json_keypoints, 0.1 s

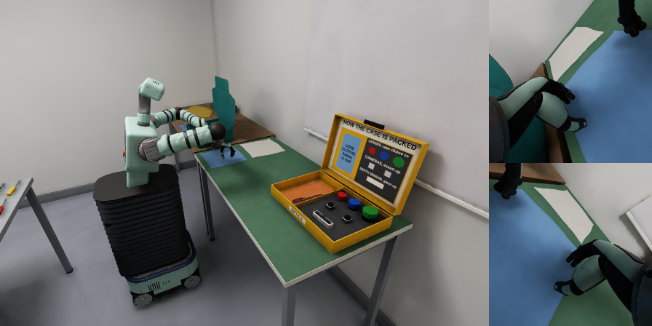R 540 -17 845, 0 0 -100, 100 3 0, 42, tips 12 12 104, 18 67 105, 4 66 105. L 535 152 846, 1 0 -100, -100 -2 -1, 42, tips 13 -12 105, 18 -66 106, 3 -67 106. Base. Camera 67 -1426 1556, 34 82 -46, 91 -41 -4
{"right": {"points": [539.9, -17.1, 964.8, 508.8, -18.1, 844.8, 570.5, -16.3, 844.7], "thumb": [12.4, 12.0, 104.3], "index": [17.7, 66.6, 105.1], "middle": [3.5, 66.3, 105.1]}, "left": {"points": [533.8, 151.6, 965.9, 503.8, 151.0, 845.7, 565.3, 152.4, 846.1], "thumb": [12.5, -12.3, 104.6], "index": [17.9, -66.2, 105.7], "middle": [3.1, -66.6, 105.5]}, "base": [0.0, 0.0, 0.000]}

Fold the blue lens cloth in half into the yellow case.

{"right": {"points": [539.7, -17.3, 950.2, 508.5, -18.5, 830.3, 570.4, -16.5, 830.2], "thumb": [12.6, 11.6, 104.2], "middle": [3.6, 66.3, 105.1]}, "left": {"points": [534.0, 151.3, 951.2, 503.6, 150.8, 831.1, 565.2, 152.2, 831.4], "thumb": [12.6, -12.0, 104.6], "index": [17.8, -66.3, 105.6], "middle": [3.2, -66.7, 105.5]}, "base": [0.2, -0.1, 0.000]}
